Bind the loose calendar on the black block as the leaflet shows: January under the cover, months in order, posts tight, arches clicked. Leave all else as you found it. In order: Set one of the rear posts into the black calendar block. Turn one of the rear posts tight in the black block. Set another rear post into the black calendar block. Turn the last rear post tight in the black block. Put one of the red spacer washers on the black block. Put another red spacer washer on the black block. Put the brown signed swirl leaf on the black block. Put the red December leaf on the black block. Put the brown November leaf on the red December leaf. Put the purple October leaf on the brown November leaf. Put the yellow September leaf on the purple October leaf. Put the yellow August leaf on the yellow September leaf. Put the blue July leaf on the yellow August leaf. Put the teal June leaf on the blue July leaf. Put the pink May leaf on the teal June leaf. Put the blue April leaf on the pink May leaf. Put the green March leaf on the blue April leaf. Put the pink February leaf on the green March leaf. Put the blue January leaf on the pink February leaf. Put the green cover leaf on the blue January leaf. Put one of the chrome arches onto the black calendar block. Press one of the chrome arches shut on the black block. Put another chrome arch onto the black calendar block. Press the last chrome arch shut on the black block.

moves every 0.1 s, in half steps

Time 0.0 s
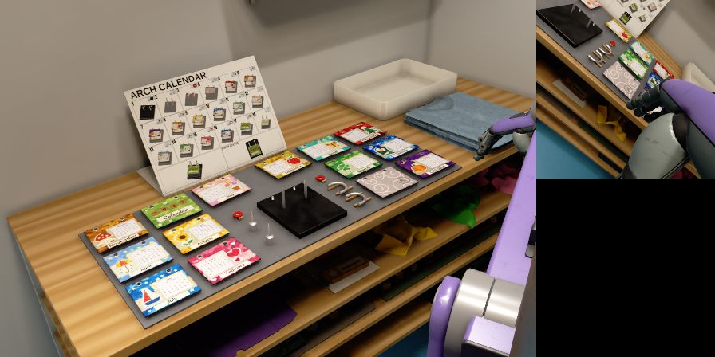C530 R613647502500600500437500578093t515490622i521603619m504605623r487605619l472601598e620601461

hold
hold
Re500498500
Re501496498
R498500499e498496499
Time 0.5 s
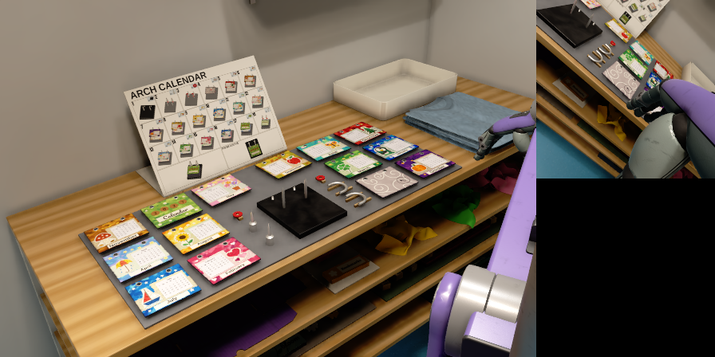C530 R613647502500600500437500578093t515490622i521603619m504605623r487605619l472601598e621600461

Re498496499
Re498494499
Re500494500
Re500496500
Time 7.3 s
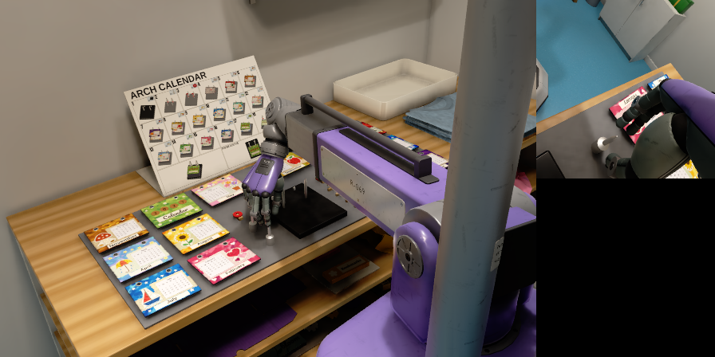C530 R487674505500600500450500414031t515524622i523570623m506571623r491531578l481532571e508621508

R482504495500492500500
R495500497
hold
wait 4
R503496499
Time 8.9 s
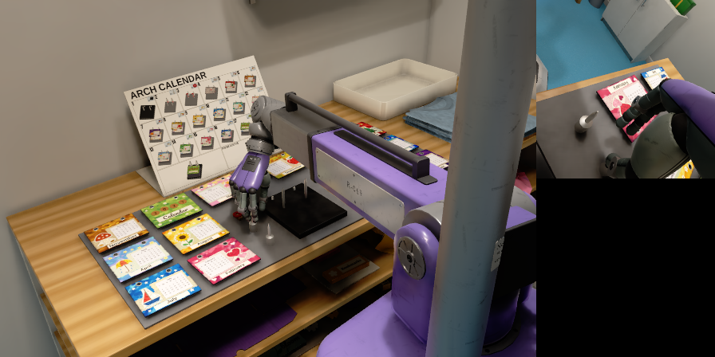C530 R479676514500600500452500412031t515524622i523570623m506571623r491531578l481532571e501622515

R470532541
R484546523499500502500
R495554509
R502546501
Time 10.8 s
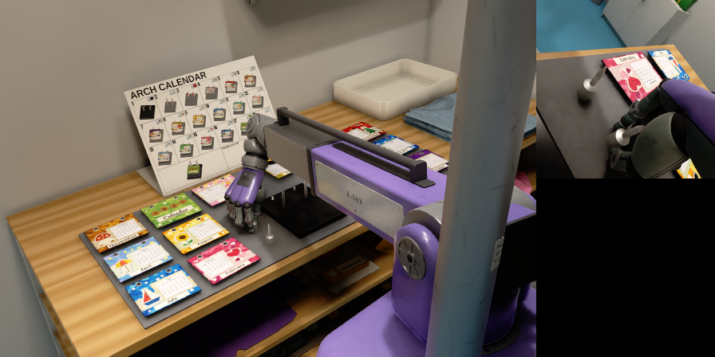C530 R476689518500600500452499412014t515531622i524563623m506558623r491531578l481532571e496634522

Ri500501500m500495500
Rm500495500
Rt501505499i500499500m500499499l501500500
Rt501509497i500496499m500498498r500499496l501500497
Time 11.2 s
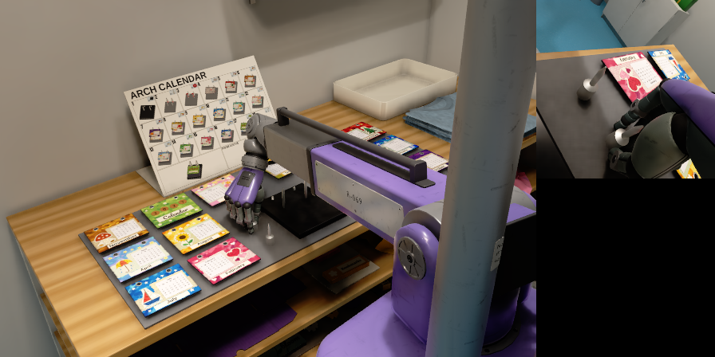C530 R476689518500600500452499412012t515531622i524564623m506553623r491531578l481532571e496634522

Rt501507498i500497500m500500499l502499496
Ri500497499m500499499r500499496
Rt501506498i499496499m500498499r500499496l502499496
Rt501507498i499495499m500497499r500499496l502500496
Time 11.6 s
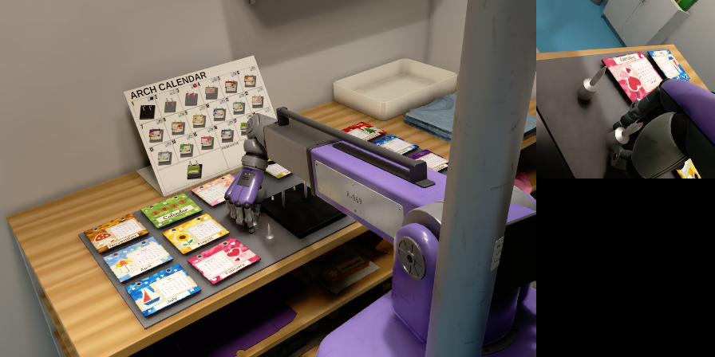C530 R476689518500600500452499412009t515534621i524563623m506553622r492530574l483531566e496634522

Rt501508498r500499496l501500496
Rr500499496l501500496
R503488499t501508498i499495499r500499496l501500496
R503474499t501509498i499494499r500499496
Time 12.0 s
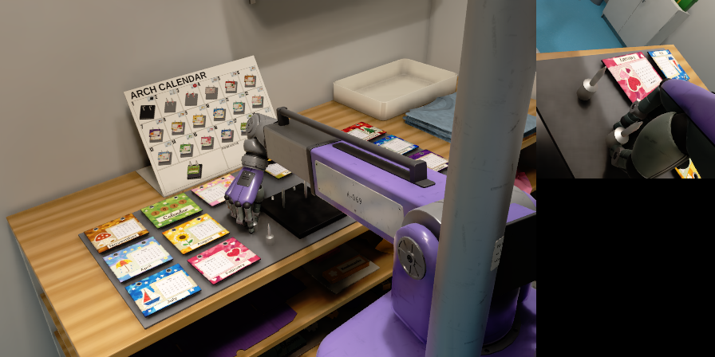C530 R476688518500600500452499412007t515535621i524563623m506552622r492529569l483531560e496633522

R501452498m500498499r500499496l500500498
R502436501
R506432510t501509497i499492498m500498499r500500497l500500498
R513438527t502511496i499491498m500497499
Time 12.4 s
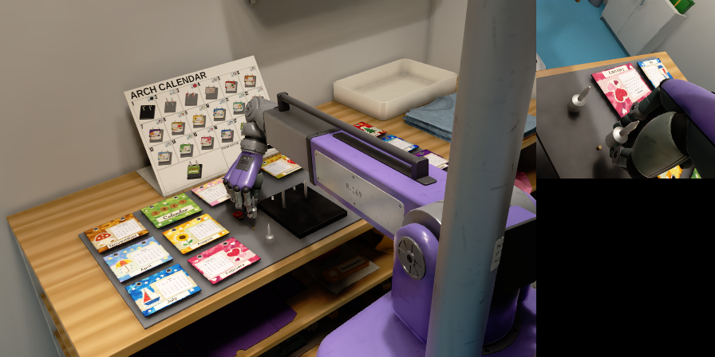C530 R476676519500600500452500412006t515536622i524563623m506551621r492528566l483530558e497623522

R528460555t502512495r500501497
R542482580i498490498
R550498591501500498500t503512495i498489497
R554504591t503512496
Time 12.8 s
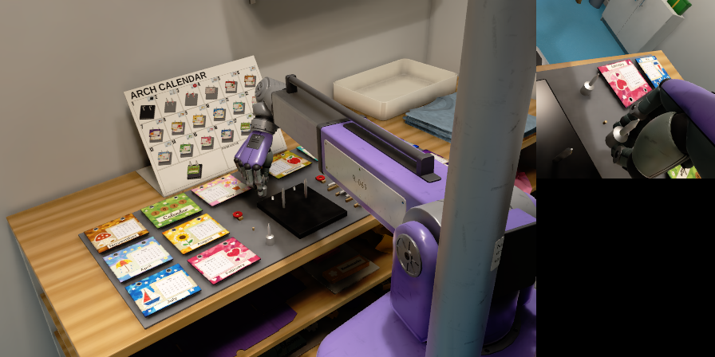C530 R484672534500600500452500412004t514537621i524563623m506549621r492529564l483531556e503619537

R560510585t503511496m499497499
R565518579
R564526567
R557530554
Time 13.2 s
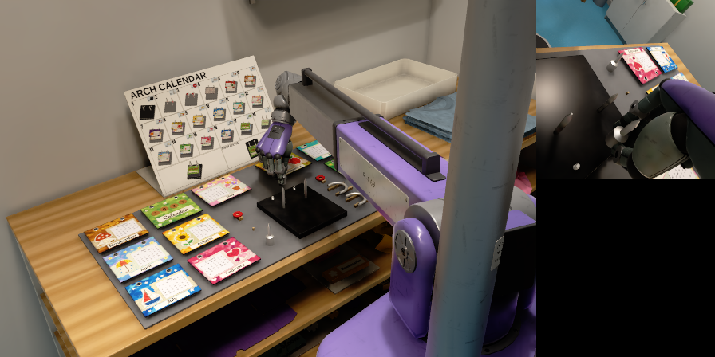C530 R496675550500600500452500412003t514537621i524563623m505547620r492529564l483531556e513623553

R543526535
R527518518
R511508505t504511496
hold
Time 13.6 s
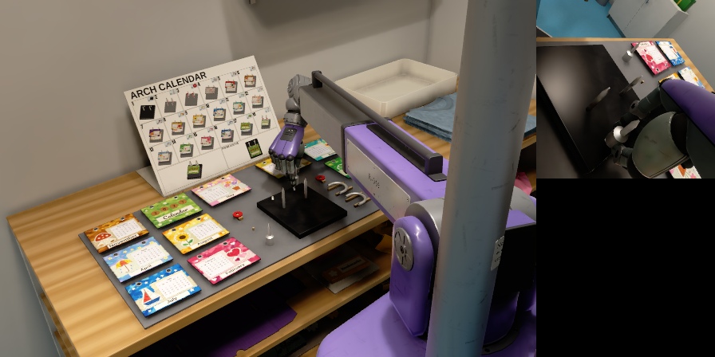C530 R502680556500600500452500412003t514537621i524563623m505547620r492529564l483531556e518627558

hold
hold
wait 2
R499496497
Rt505511496
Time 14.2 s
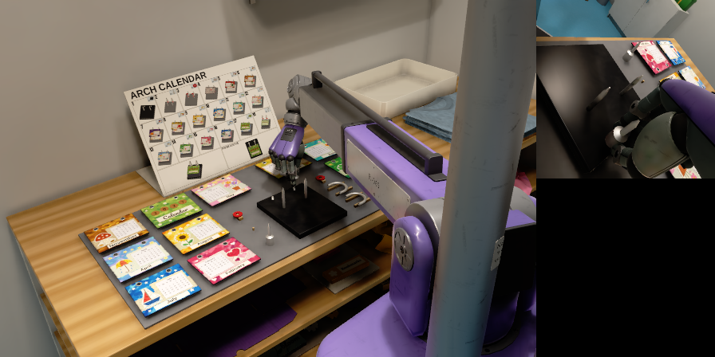C530 R502680556500600500452500412003t514537621i524563623m505547620r492529564l483531556e518627558

hold
hold
R499498497499504497500
R499498497497506496500
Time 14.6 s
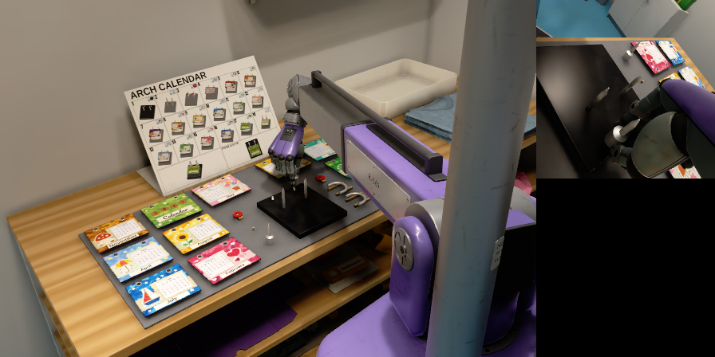C530 R502680556501600500451500413003t515537621i524563623m505546620r492529564l483531556e518627557

R498500495494510495500
R496500494493512492500
R496500494493510492500
R499500497496508495500
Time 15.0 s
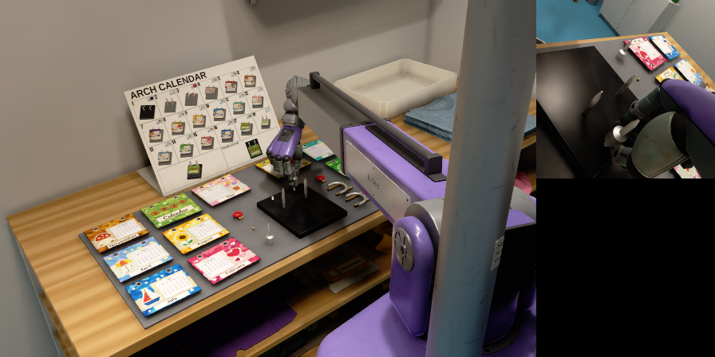C530 R502680555506600495445499416003t515537621i524563623m505546620r492529564l483531556e517628558

R501500498
hold
hold
hold
R500502500
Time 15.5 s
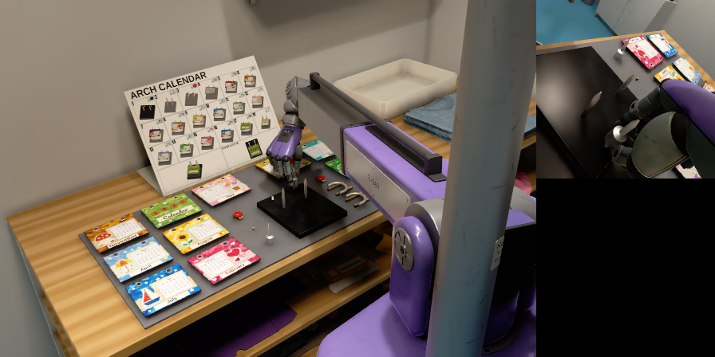C530 R502681555506600494443499418003t515537621i524563623m505546620r492529564l483531556e517628558

R500508500
R500512500
R501510498
R501508498
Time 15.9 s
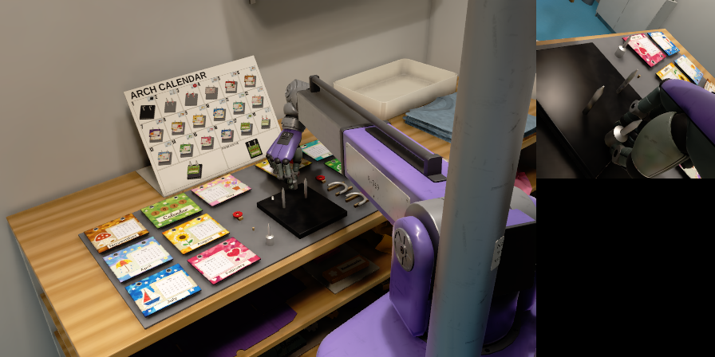C530 R501683555506600494443499418003t515537621i524563623m505546620r492529564l483531556e517630559

R501506498
hold
R502502496
hold
hold
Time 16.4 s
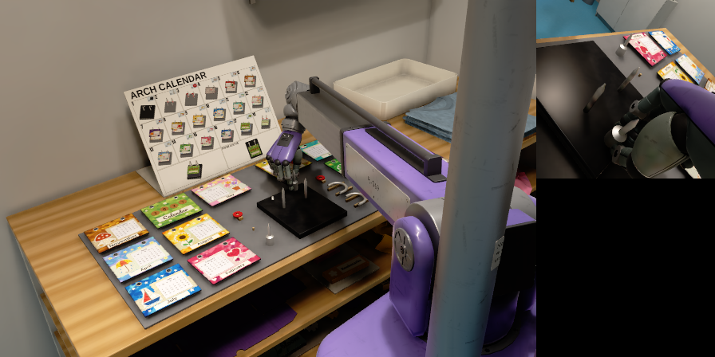C530 R501684555506600494444499417002t515537621i524562623m505546620r492529564l483531556e517631559

R503500499500516500500
R503500499500532500500
R504500500500540500500
R505500498500542500500
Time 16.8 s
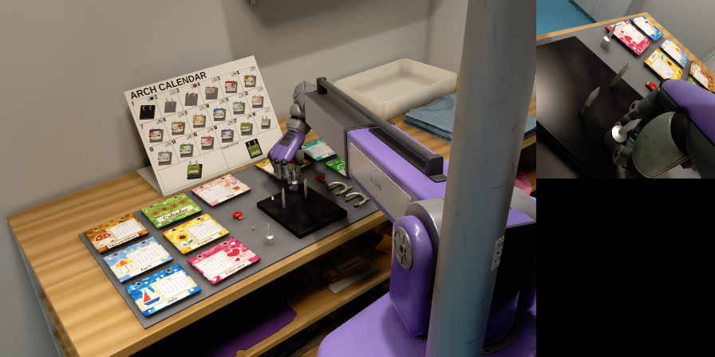C530 R502684555505600493427499432002t515537621i524561623m505546620r492529564l483531556e521631557

R505500498500542500500
R505500498500540500500
R505500498500540500500t506511496i498490497
R505500498502542501500
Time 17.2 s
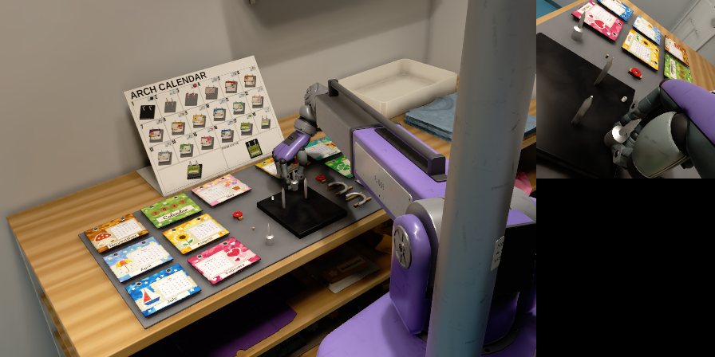C530 R502684556503600491411499455002t514537621i524561622m505546620r492529564l483531556e527631552

R504500497502542501500
R504500497500540500500
R504500497500540500500
R505500496502538501500
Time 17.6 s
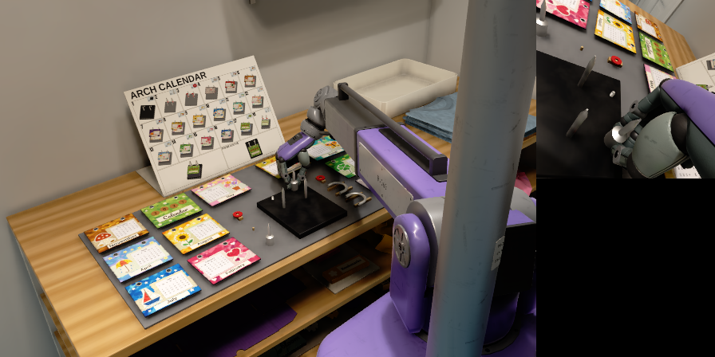C530 R503684556501600491402499482002t514537621i524561622m505546620r492529564l483531556e532630545

R505500496502526501500
hold
hold
R501498498
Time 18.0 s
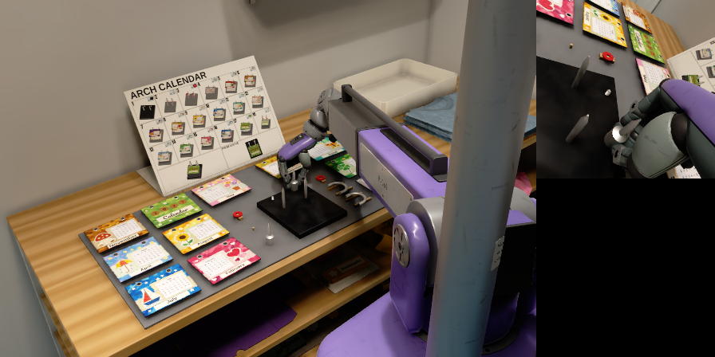C530 R503684556500600491400499490002t514537621i524561622m505546620r492529564l483531556e534630542

hold
hold
hold
R501498498
hold
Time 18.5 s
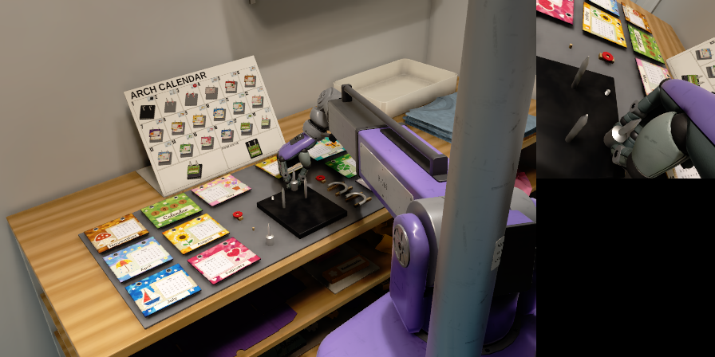C530 R503684556500600491400499490002t515537621i524561622m505546620r492529564l483531556e534630542

hold
hold
R501498498
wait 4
Rt504506498i499494499
Rt500501500i500499500m501500500r500500499
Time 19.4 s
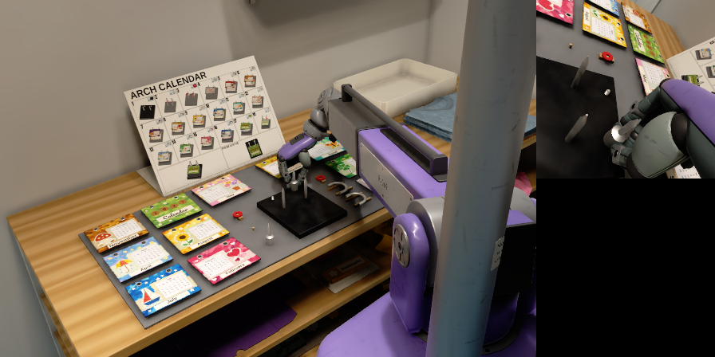C530 R503684556500600491400499490003t515536621i524562623m505546620r492529564l483531556e534630542

Rt500499500i500501500m500501500r500500499
Rr499500500
Rt500499500i500501500m499502500r499500500
Rt501499500i500502500m500502500r500501500
Rt501495499i500508500m500505500r501500500
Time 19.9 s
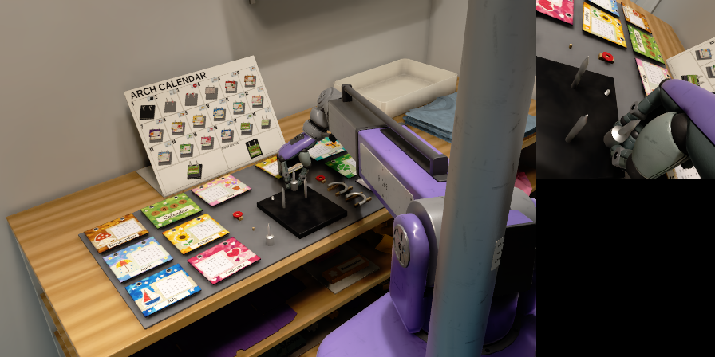C530 R503684556500600491400499490006t514535622i524564623m505548620r492529565l483531556e534630542

Rt501492500i500508500m500512502r500501506l500499504
Rt500494500i500505499m501515502r499501507l500500508
Rt500498501i500501499m501512502r499501505l500500506
Ri500499500m501507501r499501503l499502509
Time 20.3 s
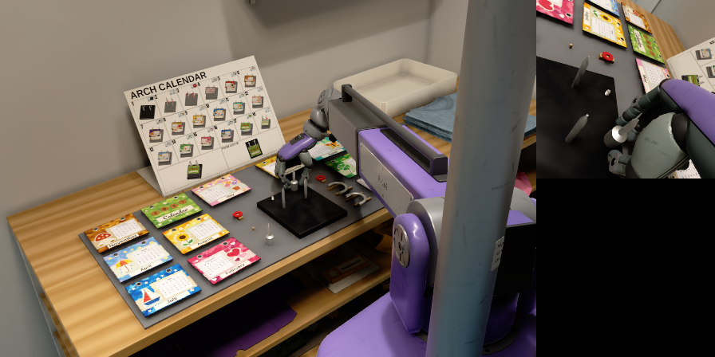C530 R503684556500600491400499490024t515528621i524571623m506563622r492530571l483530562e534630542

Ri500498501r500501503
Ri500497500r500501503
Ri500497500m500501500r500501503
R502498496l501501502
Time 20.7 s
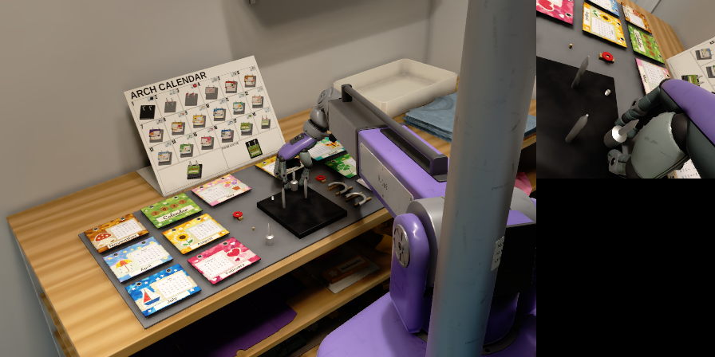C530 R503684556500600491400499490023t515529622i524568623m506566623r492531576l481532568e534630542

R501496494504500500500r500500502l501501502
R501494489507500499500
R501492489509500500500
R503490490509500500500
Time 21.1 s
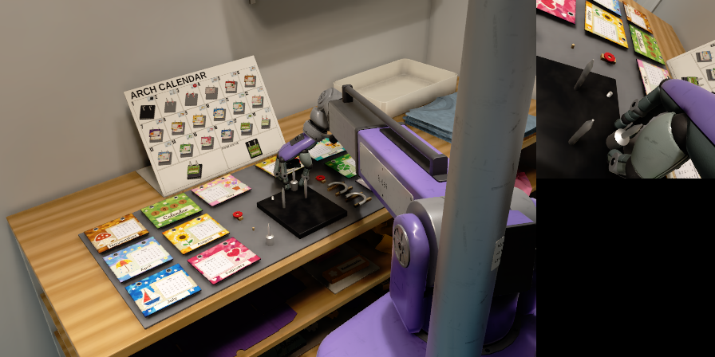C530 R503683555500600495400500490023t515529622i524567623m506566623r492531578l482532570e534629539

R504490493509500500500
R503492495507500499500
hold
hold
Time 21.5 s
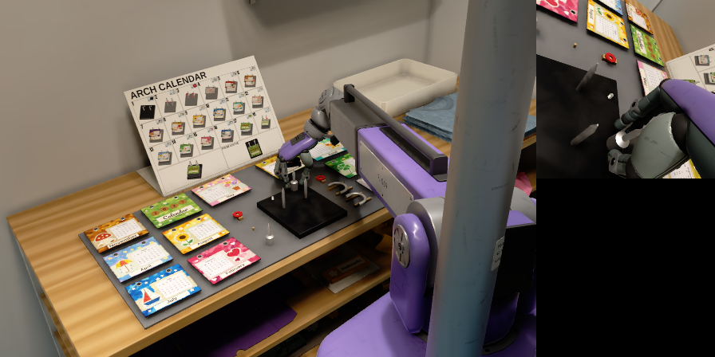C530 R503682554500600500400500490023t515529622i524567623m506566623r492531578l482532570e534628536

hold
hold
Rt500501500i500496500
Rt500505500i500493499m500496500
Ri500493499
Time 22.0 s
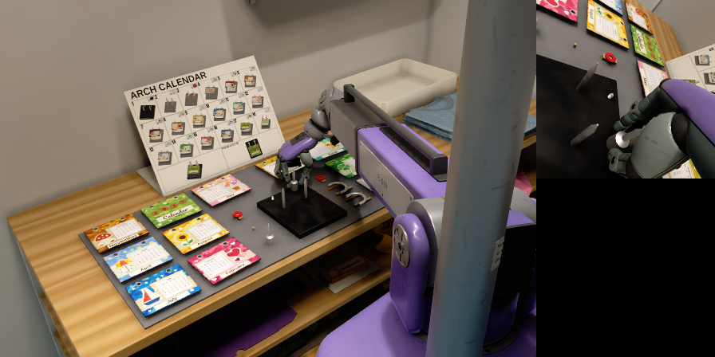C530 R503682554500600500400500490017t515531622i524562623m506564623r492531578l482532570e534628536

Rt500505500i500495499m500496500
Rt500505500i500501500m500496500
Rt500500499m500496500
Rt500499499m500496500
Rt500507498i499498500m500498499
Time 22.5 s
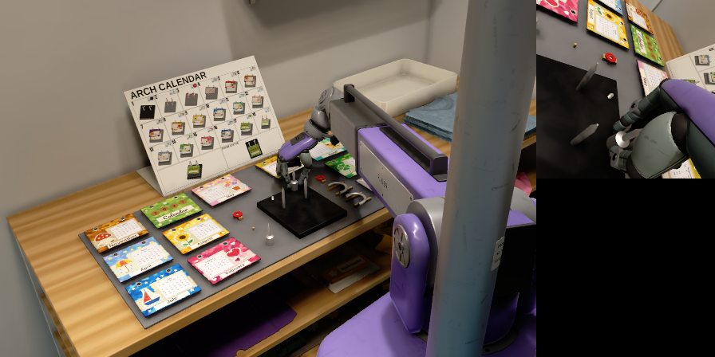C530 R503682554500600500400500490014t515533622i524563623m506560623r492531578l482532570e534628536

Rt501513496i499495499m500496497r500499496l501499497
Rt501510497i499497499m500497498
R501498498500504500500t501510497i499496499m500496498r500499496l502499496
R499498497500536500500t501511496i499495499m499495498r500499496l502500496
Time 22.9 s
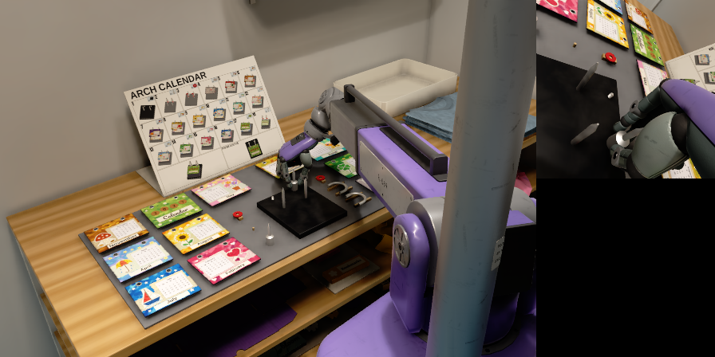C530 R504682554500600500400500491011t515535622i524562622m507561622r492530575l483531567e535628535

R499498497500574500500t501512496m499494498r500499496l502500496
R499498497500594500500t502513495i499494499r500499496l501499496
R499498497503600499500t502515494i499494498m500494497r500499496l501499496
R499498497503600499500t503517493i499493498m500493497r500499496l500499496
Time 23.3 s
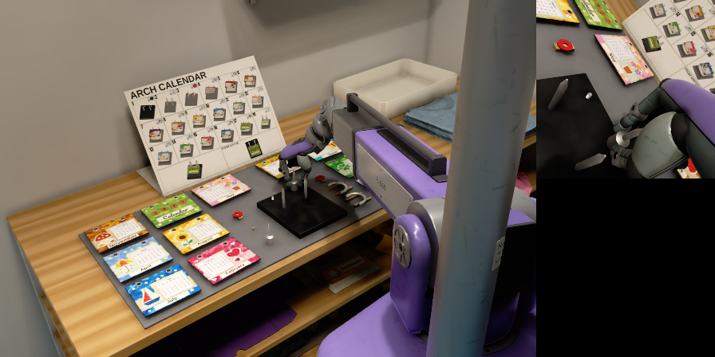C530 R504682554501600499413501549010t515535622i524561623m506559622r492529570l484530561e534627519

R497498496503600499500r500499496
R497498496503600499500r500499496l500501498
R496498498503600499500r500500496
R496498498503598499500
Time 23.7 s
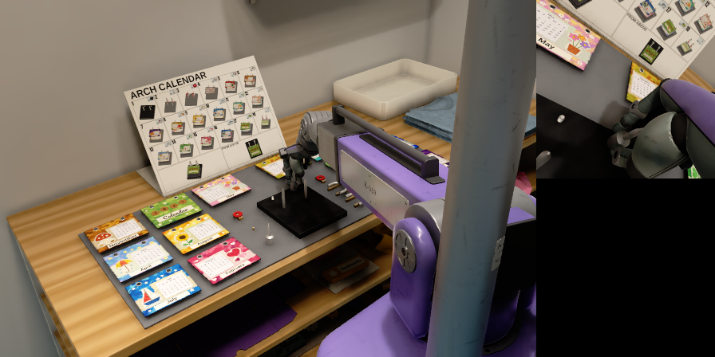C530 R503682553501600499467501594009t515536621i524561622m506560622r492528566l483531558e523627505

R496498500503600499500
R497498501503600499500i498492498r500500497l501500500
R497496501503600499500
R497496501501602498500
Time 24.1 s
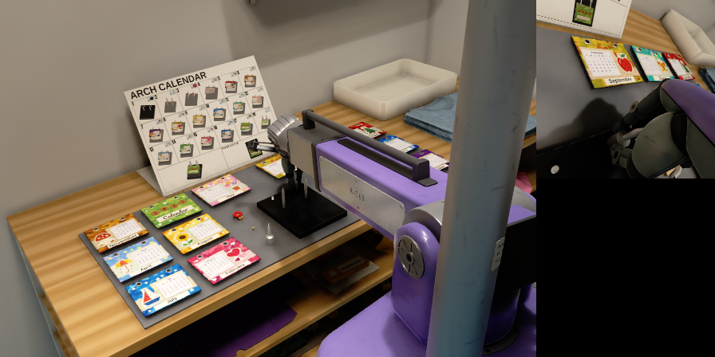C530 R503682553499600500536501593009t514536621i523561622m506560622r492528564l483531557e507628503

R496498503501602498500
R498498504501602498500
R499496502499596497500
R499496502499564497500
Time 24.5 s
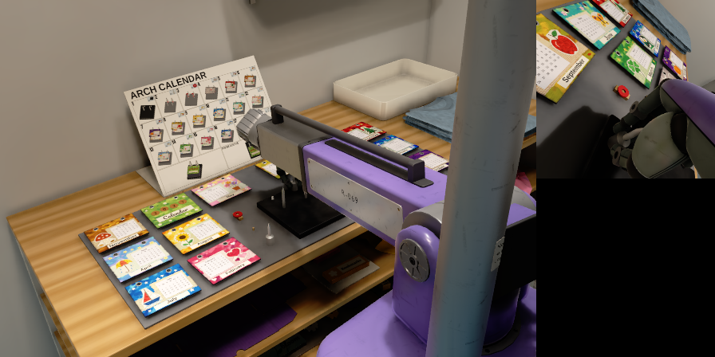C530 R503682553500600500588500547009t514536621i523561622m506560622r493528564l484531556e492628515

hold
R500496500500506500500
hold
hold
